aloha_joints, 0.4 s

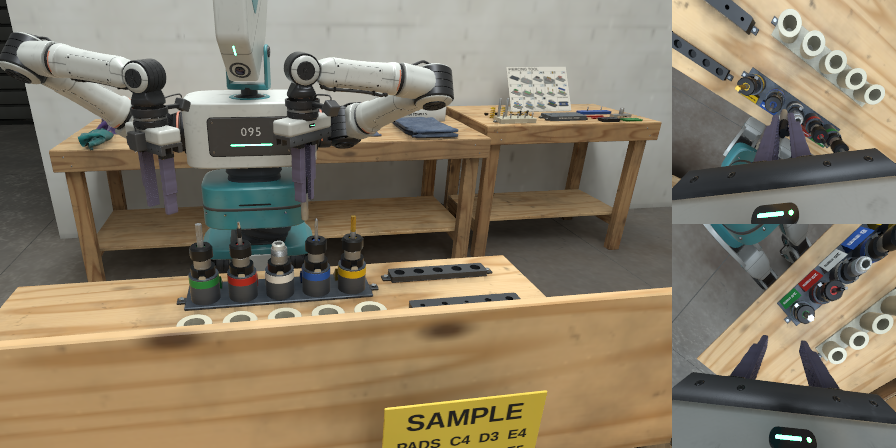R joints 147 45 -120 122 -51 84 112, 332 -188 241, 0 0 -100, 75 66 0, 59. L joints 120 34 -89 113 -60 97 -55, 347 111 254, 0 0 -100, 70 -72 0, 15. Torso joints 329. Base. Camera 1347 31 611, -91 14 -39, 14 99 1
[2.095, 0.599, -1.547, 1.968, -1.045, 1.695, -0.964, 0.12, 2.560, 0.790, -2.102, 2.125, -0.893, 1.460, 1.961, 0.46, 0.329, 0.000, 0.000, 0.000]

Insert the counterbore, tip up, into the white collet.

[2.043, 0.440, -1.589, 1.995, -1.106, 1.559, -0.822, 0.00, 2.559, 0.791, -2.102, 2.126, -0.893, 1.458, 1.961, 0.46, 0.329, 0.000, 0.000, 0.000]
